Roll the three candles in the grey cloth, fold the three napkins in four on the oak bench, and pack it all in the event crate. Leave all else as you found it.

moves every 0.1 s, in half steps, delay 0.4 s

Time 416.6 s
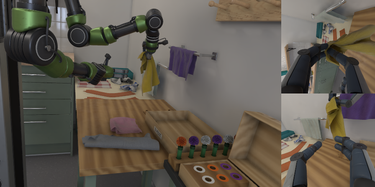C516 R483556531569511571572500430032t500475646i512525647m488524647e427518405 L512530549490546588519588456000t500506643i512492645m488491645e433515518

R546506545512500486500t500504499i500497499m500496499
R550506550514500487500t500501500i500499500m500499500
R551504548514502487500t500503500i500498500m500498500
R549502544513502489500t500500501i500499501m500500501
R542500541510502490500t500502500i500499500m500498500
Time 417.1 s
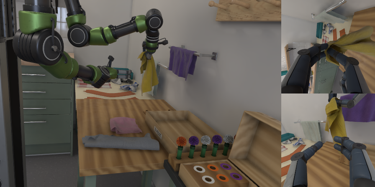C516 R488556536569503572572500431028t500477645i512522646m488522647e429519411 L512530549490546588519588456000t500506643i512492645m488491645e433515518

R539500537507500490500t500499500m500501500
R534498534506500492500t500499500
R533496531506500494500m500501500
R530494529506500494500
R526492528505500496500
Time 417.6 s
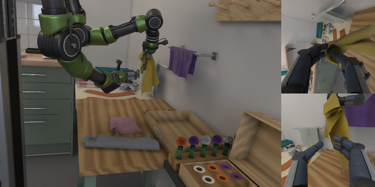C516 R499557547570490571571500430024t500479645i512521646m488520647e438517428 L512530549490546588519588456000t500506643i512492645m488491645e433515518

R521492525504500497500
R515490519
R511492513501500498500
R506494506
R503496504
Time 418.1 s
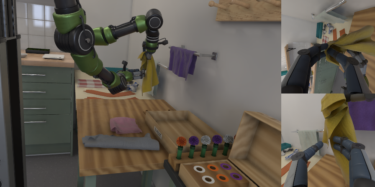C516 R506556554569483570571500430025t500478645i512520646m488521647e446513441 L512530549490546588519588456000t500506643i512492645m488491645e433515518

hold
hold
hold
hold
hold
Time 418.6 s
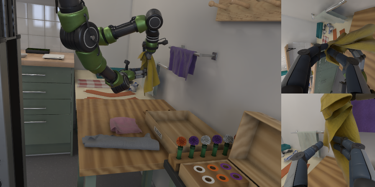C516 R508555556569482570571500430025t500478645i512520646m488521647e449511446 L512530549490546588519588456000t500506643i512492645m488491645e433515518

hold
R499498497
hold
hold
hold
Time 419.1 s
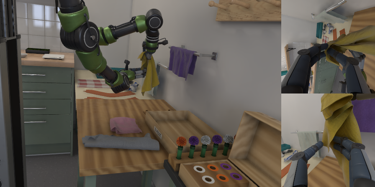C516 R508555556569482570571500430025t500478645i512520646m488521647e449511446 L512530549490546588519588456000t500506643i512492645m488491645e433515518

hold
hold
hold
hold
hold
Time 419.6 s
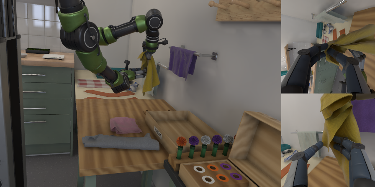C516 R509555556569482570571500430025t500478645i512520646m488521647e449511446 L512530549490546588519588456000t500506643i512492645m488491645e433515518

hold
Rt500501500m500499500
Rt500505499i500497500m500496499
Rt500501500i500500501m500499500
Rt500505499i500497500m500496499
R498496499t500500501i500499500m500499500
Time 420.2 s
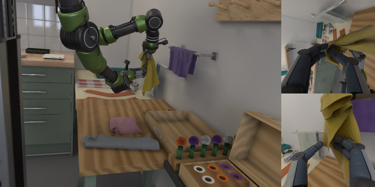C516 R509555556569482570571500430025t500478645i512520646m488521647e449511446 L512530549490546588519588456000t500506643i512492645m488491645e433515518

Rt500503499i500497499m500497499
R498498499t500500501i500499500m500500501
Rt500503499i500498500m500499500
Rt500508497i500494498m500495498
Rt500501500i500499500m500499500
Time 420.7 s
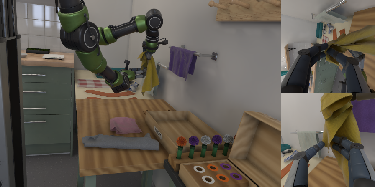C516 R509555556569482570571500430019t500482645i512518646m488518646e449511446 L512530549490546588519588456000t500506643i512492645m488491645e433515518

Rt500503499i500498499m500497499
Rt500496502i500503501m500502501
Rt500503499i500497499m500498499
R498498499t500509496i500493498m500493498
Rt500499501i500501501m500501501
Rt500499501i500501501m500501501
Rt500495503i500503502m500503502
Rt500500501i500499500m500499500
